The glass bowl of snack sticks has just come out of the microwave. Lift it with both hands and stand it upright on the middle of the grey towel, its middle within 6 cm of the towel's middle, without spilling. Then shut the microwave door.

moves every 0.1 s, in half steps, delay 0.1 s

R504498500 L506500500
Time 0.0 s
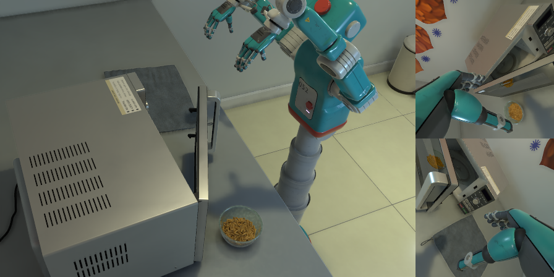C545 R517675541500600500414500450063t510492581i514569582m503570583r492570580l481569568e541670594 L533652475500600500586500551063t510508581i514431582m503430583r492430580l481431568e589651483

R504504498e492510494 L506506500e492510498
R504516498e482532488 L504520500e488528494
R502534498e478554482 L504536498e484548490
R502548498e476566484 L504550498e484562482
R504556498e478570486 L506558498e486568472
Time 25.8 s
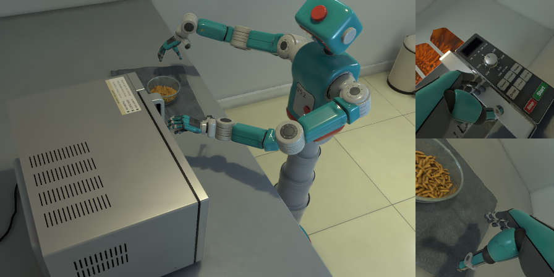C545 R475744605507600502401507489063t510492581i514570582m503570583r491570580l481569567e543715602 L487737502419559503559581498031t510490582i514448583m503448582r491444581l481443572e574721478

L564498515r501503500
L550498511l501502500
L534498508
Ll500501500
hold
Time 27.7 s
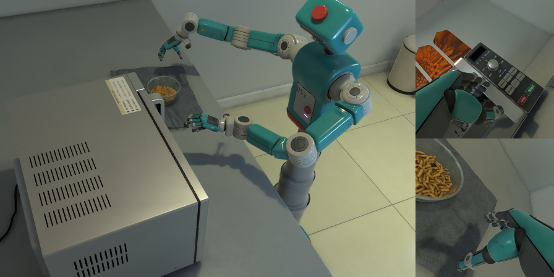C545 R476744605507600502401507489063t510492581i514570582m503570583r491570580l481569567e543715602 L498737504419559503559581498031t510490582i514448583m503448582r492447581l482447572e580723470

done
